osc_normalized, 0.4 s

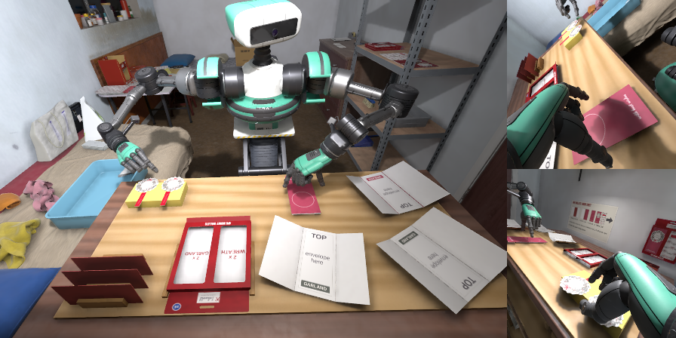R 379 -390 80, 17 62 -76, 76 41 50, 19, tips 15 23 124, 15 71 126, 6 43 74, -10 41 66, -21 39 60. L 461 109 58, 0 0 -100, -1 100 0, 71, tips 15 12 123, 15 -105 124, 6 -43 75, -10 -40 66, -22 -39 60. Base. Camera 1009 -30 542, -80 -2 -60, 1 100 -5

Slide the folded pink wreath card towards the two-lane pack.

[0.000, 0.000, 0.000, 0.000, 0.000, 0.000, 0.60, 0.000, 0.000, 0.000, 0.000, 0.000, 0.000, 0.000, 0.000, 0.000, 0.000, 0.000, 0.000, 0.000, 0.000, 0.000, -0.004, 0.001, -0.151, 0.000, 0.000, 0.000, -0.48, 0.000, 0.000, 0.000, 0.000, 0.000, 0.000, 0.000, 0.000, 0.000, 0.000, 0.000, 0.000, 0.000, 0.000, 0.000, 0.000, 0.000, 0.000]
